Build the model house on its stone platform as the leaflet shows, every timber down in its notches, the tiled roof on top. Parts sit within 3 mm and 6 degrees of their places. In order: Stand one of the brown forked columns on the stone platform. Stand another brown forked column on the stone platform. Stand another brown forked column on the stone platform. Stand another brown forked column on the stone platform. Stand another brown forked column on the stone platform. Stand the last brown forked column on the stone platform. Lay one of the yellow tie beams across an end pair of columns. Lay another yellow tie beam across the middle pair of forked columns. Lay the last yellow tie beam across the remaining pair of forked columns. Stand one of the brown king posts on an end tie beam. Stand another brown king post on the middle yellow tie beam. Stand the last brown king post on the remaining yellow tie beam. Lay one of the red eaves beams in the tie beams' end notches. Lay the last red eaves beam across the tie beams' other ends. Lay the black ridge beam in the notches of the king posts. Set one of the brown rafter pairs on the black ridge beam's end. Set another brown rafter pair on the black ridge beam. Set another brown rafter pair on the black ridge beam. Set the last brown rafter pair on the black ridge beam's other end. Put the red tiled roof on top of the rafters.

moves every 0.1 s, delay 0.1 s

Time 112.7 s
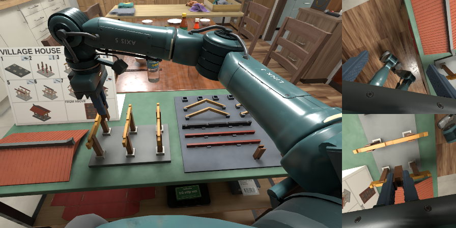C543 R447582339501600500508500400015e521537332 L390559281500600500548500588110e374516208 E474543

R477508504
R488505503
hold
hold
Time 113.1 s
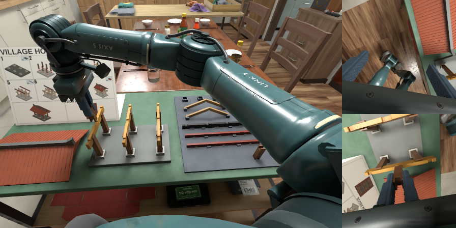C543 R441584340501600501508500400015e515537329 L390559281500600500548500588110e374516208 E474543

hold
R500504500
R500508500
R500508500
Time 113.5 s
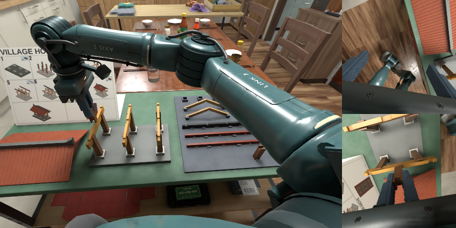C543 R441586340501600500509500400015e515538329 L390559281500600500548500588110e374516208 E474543

R500506500
R500507500
R500509501
R500509501
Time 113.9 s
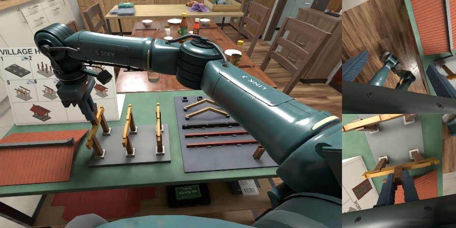C543 R441589340501600501509500400015e515540329 L390559281500600500548500588110e374516208 E474543

R500507500
hold
R500501500
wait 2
R500501500500500500514
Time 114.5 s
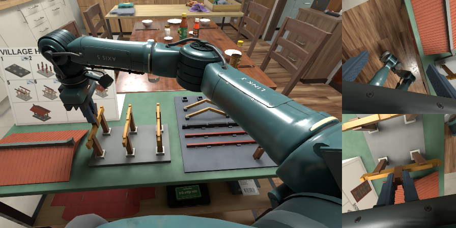C543 R441591340501600501509501400015e515541329 L390559281500600500548500588110e374516208 E474543

hold
hold
hold
hold
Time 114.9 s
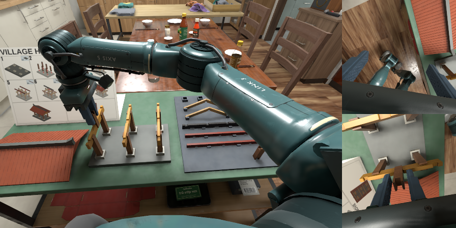C543 R441591340501600501509501400029e515541329 L390559281500600500548500588110e374516208 E474543

hold
R500490500
R500480500500500500505
R501474499
R503473499
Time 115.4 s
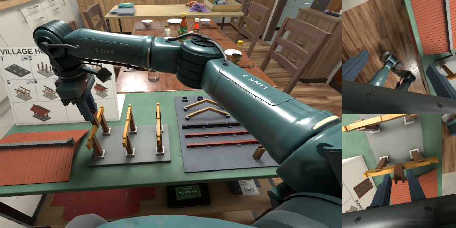C543 R441584340500600501509501400029e515537329 L390559281500600500548500588110e374516208 E474543

R511480499
R520491498
R532502497
R541508496
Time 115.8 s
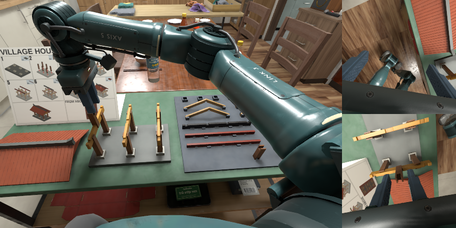C543 R450579339500600501508501400034e524535333 L390559281500600500548500588110e374516208 E474543

R547510496
R550511495
R551511495
R551511495
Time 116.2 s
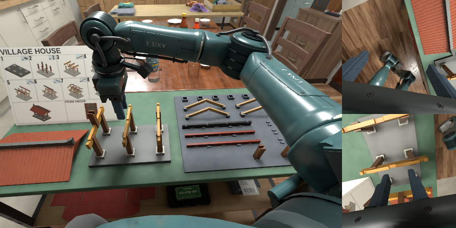C543 R471584337500600501508501400034e546539338 L390559281500600500548500588110e374516208 E474543

R552512495
R552511495
R551511495
R551511495
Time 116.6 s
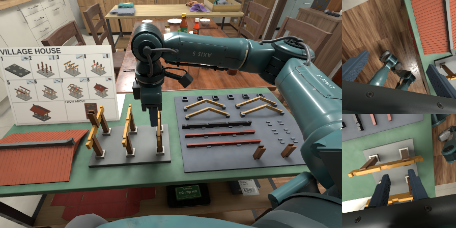C543 R494588335500600501508501400034e569543335 L390559281500600500548500588110e374516208 E474543

R551511495
R551512495
R551512495
R550511495
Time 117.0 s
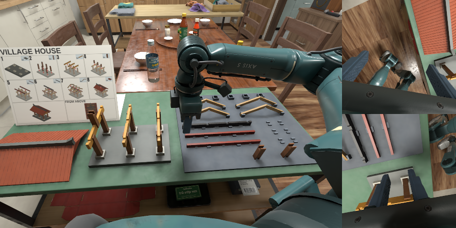C543 R517593333500600500509500400034e592544326 L390559281500600500548500588110e374516208 E474543

R551510495
R551510495
R550511495
R550511495
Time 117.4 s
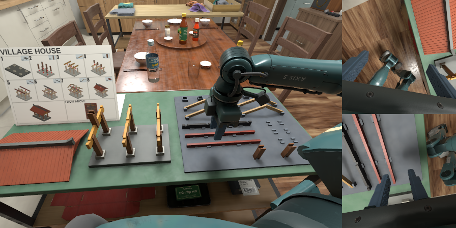C543 R540598331500600500509500400034e612543308 L390559281500600500548500588110e374516208 E474543

R550511495
R550511495
R548510495
R544509496e514491459
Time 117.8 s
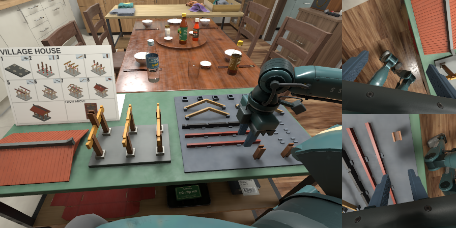C543 R562603328500600500509500400034e624537286 L390559281500600500548500588110e374516208 E474543

R535507497e508495470
R524505498 Le499502501
R513503499
hold
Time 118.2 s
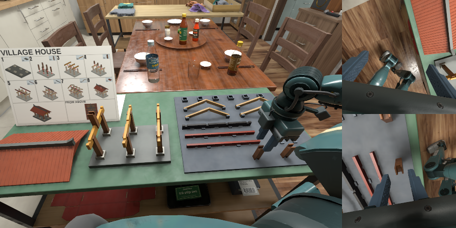C543 R574605327500600500509500400034e626536276 L390559281500600500548500588110e374517209 E474543

hold
hold
R499508500
R499516500
R500519500
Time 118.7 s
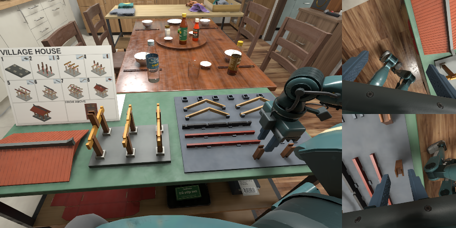C543 R574608327501600500509500400034e626536277 L390559281500600500548500588110e374517209 E474543

R500519500
R500515500
R500510500
R500505500
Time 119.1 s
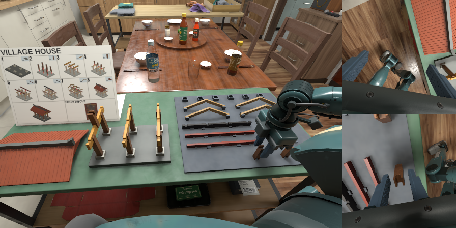C543 R574615327501600500509500400034e626536279 L390559281500600500548500588110e374516209 E474543

hold
hold
R500500500500500500466
hold
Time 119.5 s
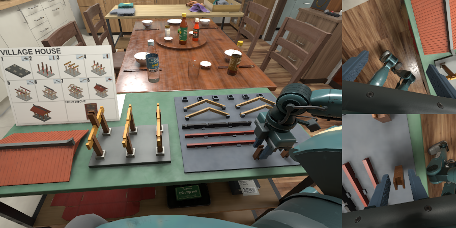C543 R574616327501600500509500400033e626536279 L390559281500600500548500588110e374516209 E474543

hold
hold
hold
hold
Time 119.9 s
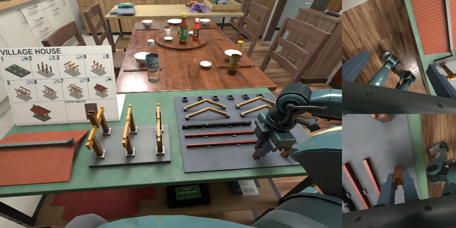C543 R574616327501600500509500400015e626536279 L390559281500600500548500588110e374516209 E474543

R500498500
R500490500
R500480500
R500471500
R500465499
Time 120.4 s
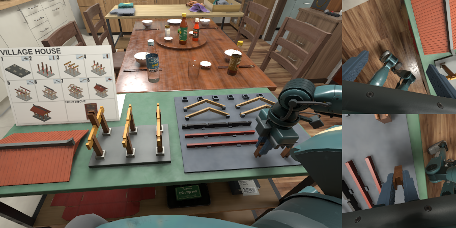C543 R574610327500600500509500400015e626535277 L390559281500600500548500588110e374516209 E474543

R500465499499500500500
R500469500
R500477500
R500485500e500503500
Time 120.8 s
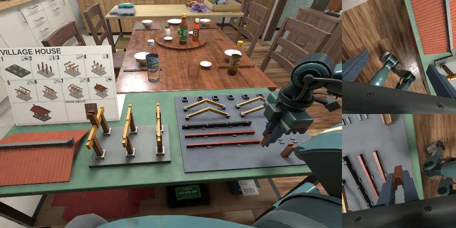C543 R574595327500600499509499400015e627535275 L390559281500600500548500588110e374516209 E474543

R500493500e501504499
R500498500
hold
hold
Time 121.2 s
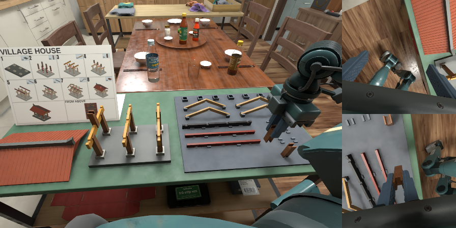C543 R574592327500600499509499400015e627535274 L390559281500600500548500588110e374516209 E474543

R491499502
R480497503
R469495504
R460493506
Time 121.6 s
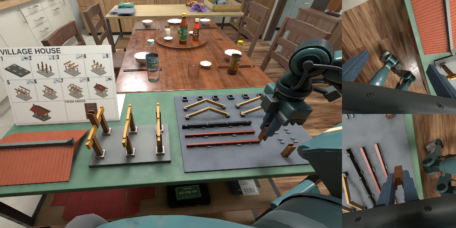C543 R565590328501600499509499400015e625537283 L390559281500600500548500588110e374516209 E474543

R454492507
R451492507
R450492507
R450492507e466505549
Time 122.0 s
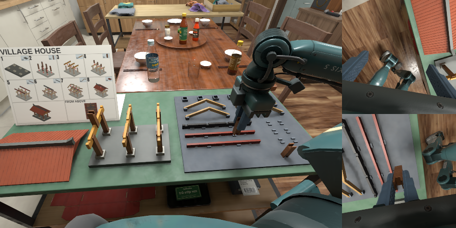C543 R544587331501600499508499400015e613541306 L390559281500600500548500588110e374516209 E474543

R450491507e461502545
R450491507e458501541
R450492506
R450492507
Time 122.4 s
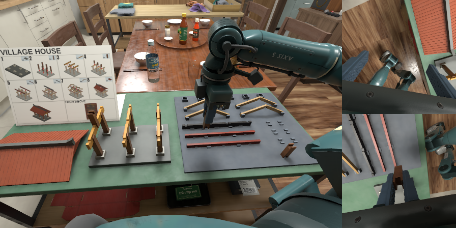C543 R521583334501600499508499400015e594542324 L390559281500600500548500588110e374516209 E474543

R450492507
R450492507
R450494507
R450496507
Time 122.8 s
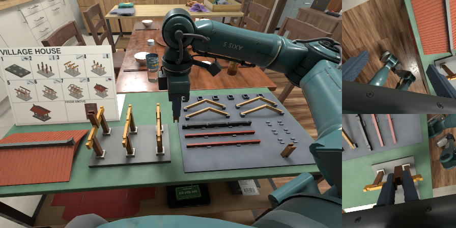C543 R499580337501600499508499400015e572541335 L390559281500600500548500588110e374516209 E474543

R450499507501500501500
R450502507
R452506507
R457509506
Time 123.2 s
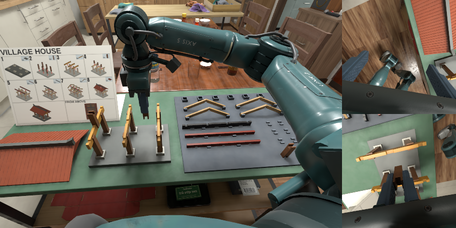C543 R477581340501600500508500400015e550541338 L390559281500600500548500588110e374516209 E474543

R467509505
R477508504
R488505503
hold
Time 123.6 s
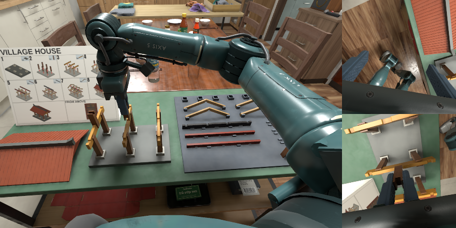C543 R466584342501600500508500400015e539541337 L390559281500600500548500588110e374516209 E474543

hold
hold
R500504500
R500507499
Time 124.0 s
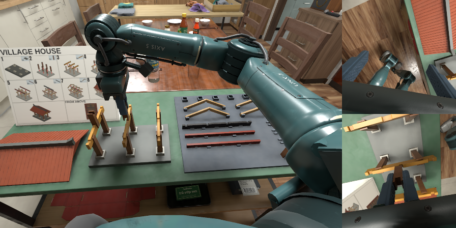C543 R466585342500600500508500400015e540542337 L390559281500600500548500588110e374516209 E474543

R501507499
R501506500
R500508501
R500509500
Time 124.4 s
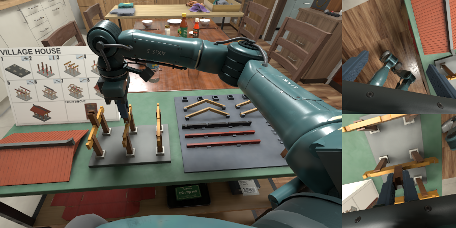C543 R466588342500600500508500400015e540544337 L390559281500600500548500588110e374516209 E474543

R500509500
R500507500
hold
R500501500
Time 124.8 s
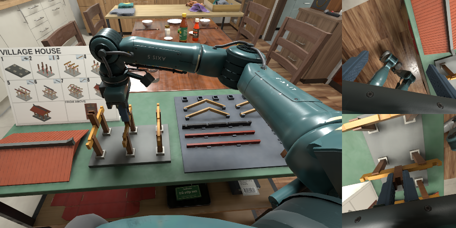C543 R466591342500600500508500400015e540545337 L390559281500600500548500588110e374516209 E474543

hold
hold
R500501500500500500514
hold
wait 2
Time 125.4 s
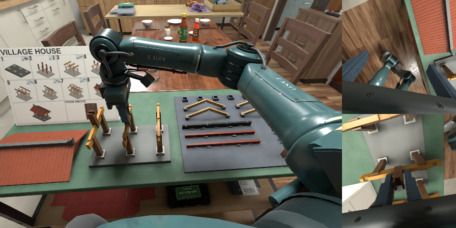C543 R466592342500600500508500400029e540545337 L390559281500600500548500588110e374516209 E474543

hold
hold
R500490500
R500480500500500500505
R501474500
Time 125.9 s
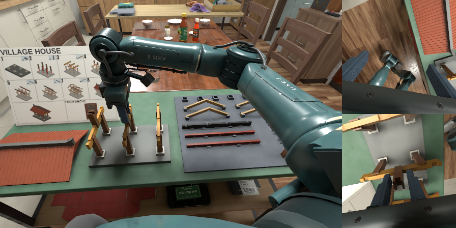C543 R466588342500600500508500400029e540543337 L390559281500600500548500588110e374516209 E474543

R503473499
R510480499
R520491498e519489502
R532501497e534489502 Le500500500
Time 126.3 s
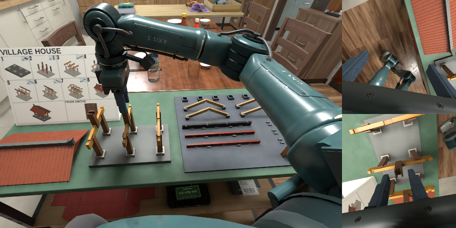C543 R469579341500600500508500400034e544538338 L390559281500600500548500588110e374516209 E474543

R541508496e543497500
R547511495
R550510495
R551511495
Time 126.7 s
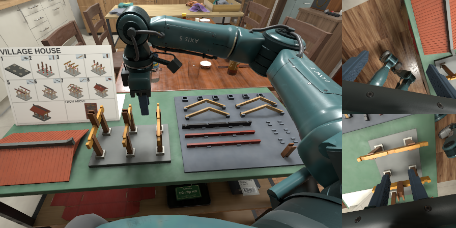C543 R488582339500600500508500400034e565538336 L390559281500600500548500588110e374516209 E474543

R551511495
R551511495
R551511496
R551511496
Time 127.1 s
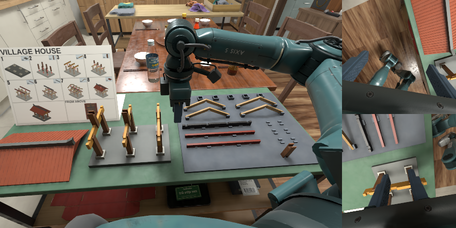C543 R511587337500600500508500400034e588541328 L390559281500600500548500588110e374516209 E474543

R551511495
R551511495
R550510495
R550510495
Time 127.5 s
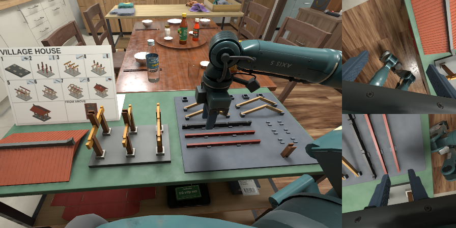C543 R534591335500600500508500400034e608542312 L390559281500600500548500588110e374517209 E474543

R550511495
R551511495
R551511495
R550511495
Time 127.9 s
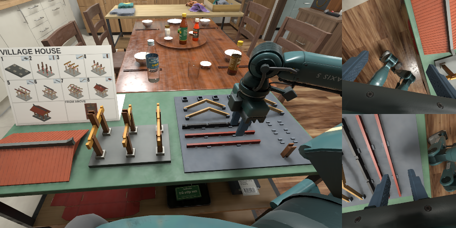C543 R556596333500600500509500400034e622539291 L390559281500600500548500588110e374516209 E474543

R550511495
R551510496e510492459
R550510496e508495461
R548510495e504495467
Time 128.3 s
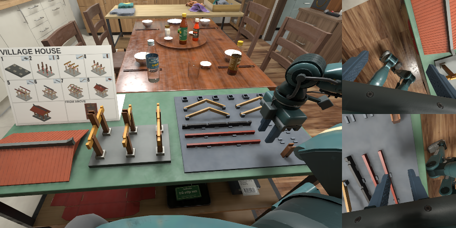C543 R579601331500600500509500400034e627535272 L390559281500600500548500588110e374516209 E474543

R544509495e502495473
R535507497
R525505498
R513503499
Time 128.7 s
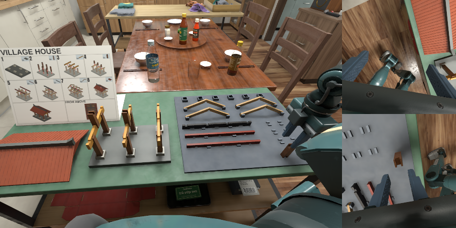C543 R597605329500600499509499400034e628533262 L390559281500600500548500588110e374517209 E474543

hold
hold
hold
R499508500
R499516500
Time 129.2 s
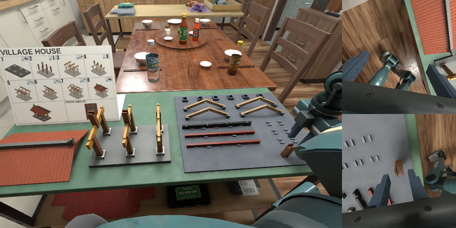C543 R599606329500600500509500400034e628533263 L390559281500600500548500588110e374517209 E474543

R500519500
R500519500
R500515500
R500510500
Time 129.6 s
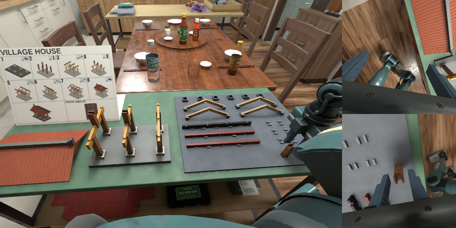C543 R599614329500600499509499400034e628533265 L390559281500600500548500588110e374517209 E474543

R500505500
hold
R500500500
R500500500500500500466
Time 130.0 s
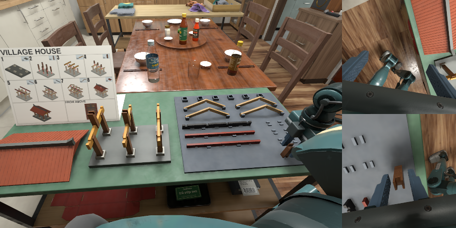C543 R599616329501600499509499400034e628533266 L390559281500600500548500588110e374517209 E474543

hold
hold
hold
hold
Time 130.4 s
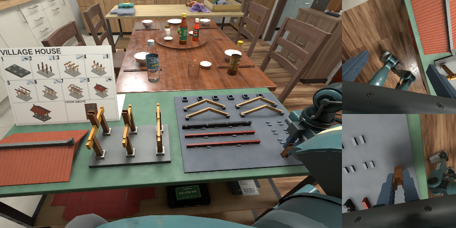C543 R599616329501600499509499400015e628533266 L390559281500600500548500588110e374517209 E474543

hold
R500498500
R500490500
R500480500e500502494
R500471500e500502492
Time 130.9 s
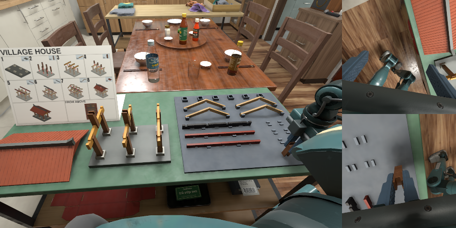C543 R599611329501600499509499400015e628533264 L390559281500600500548500588110e374517209 E474543

R500465500e500501492
R500465499
R500469500
R500477500
